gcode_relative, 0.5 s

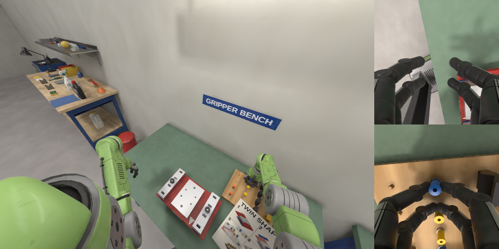R 631 -244 47, 0 0 -100, -39 -92 -1, 10, tips 19 -14 146, 18 12 146, -18 6 146, -18 -6 146. L 327 442 242, 0 0 -100, 87 -50 0, 35, tips 18 26 146, 18 -25 146, -18 -26 147, -18 26 147. Base. Camera 114 28 894, 72 25 -64, 33 -94 0

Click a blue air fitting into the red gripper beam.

T1 G91 G1 X-18.2 Y28.2 Z51.8 A0.0 B0.0 C3.0 S0.0
T1 M100 (thumb) 0.0 2.1 -1.4
T1 M100 (index) 0.0 -1.7 -1.4
T1 M100 (middle) 0.0 -2.6 -1.7
T1 M100 (ring) 0.0 2.6 -1.7
T2 G91 G1 X0.0 Y0.0 Z0.0 A0.0 B0.0 C0.0 S35.1
